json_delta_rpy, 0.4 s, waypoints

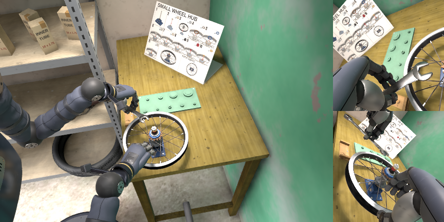R 409 162 111, 18 29 -94, 50 79 34, 40, tips 15 20 124, 21 75 125, 4 74 126, -12 75 122, -27 77 109. L 399 371 142, 0 3 -100, -76 -65 -2, 13, tips 15 -32 124, 23 -60 126, 6 -60 125, -10 -43 56, -22 -42 51. Base. Camera 475 -289 897, 6 63 -77, 98 -17 -6

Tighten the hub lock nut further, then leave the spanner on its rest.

{"right": {"position": {"x": -0.1, "y": -0.1, "z": 0.4}, "thumb": {"thumb_x": 0.0, "thumb_y": -0.9, "thumb_z": 0.3}, "index": {"index_x": 0.0, "index_y": 0.2, "index_z": -0.1}, "middle": {"middle_x": 0.0, "middle_y": -0.3, "middle_z": -0.3}, "ring": {"ring_x": 0.1, "ring_y": -0.6, "ring_z": 0.0}, "little": {"little_x": 0.1, "little_y": 0.2, "little_z": 0.0}}, "left": {"position": {"x": 11.3, "y": -23.1, "z": 1.3}, "rotation": {"roll": 0.0, "pitch": 0.0, "yaw": 2.8}, "grip": 0.00, "thumb": {"thumb_x": 1.0, "thumb_y": -10.6, "thumb_z": -3.4}, "index": {"index_x": -0.8, "index_y": 5.4, "index_z": -1.6}, "middle": {"middle_x": -0.1, "middle_y": 4.3, "middle_z": -1.8}, "ring": {"ring_x": -0.1, "ring_y": -0.3, "ring_z": -0.2}, "little": {"little_x": 0.8, "little_y": 0.9, "little_z": 0.7}}}
